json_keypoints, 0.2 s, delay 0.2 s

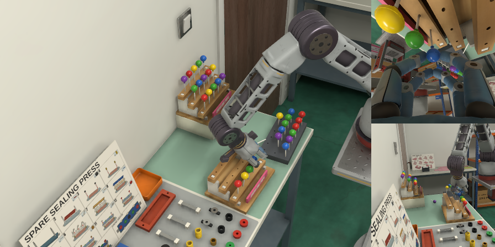R 594 280 124, -24 -51 -82, 83 -55 9, 20, tips 19 -17 146, 18 19 146, -18 5 146, -18 -6 146. Base. Camera 158 1352 1350, 41 -61 -68, -86 -51 -7
{"arm": {"points": [623.4, 341.5, 223.3, 577.4, 291.0, 122.6, 610.8, 269.2, 126.3], "thumb": [18.6, -17.4, 146.4], "index": [18.4, 18.7, 146.1], "middle": [-18.4, 5.1, 145.6], "ring": [-18.4, -6.2, 145.5]}, "base": [0.0, 0.0, 0.000]}

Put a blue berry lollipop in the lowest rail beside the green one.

{"arm": {"points": [617.7, 349.4, 215.8, 573.9, 295.9, 115.3, 609.7, 272.0, 121.8], "thumb": [18.1, -19.8, 146.8], "index": [18.4, 20.8, 146.5], "middle": [-18.4, 7.3, 146.1], "ring": [-18.4, -8.2, 146.1]}}
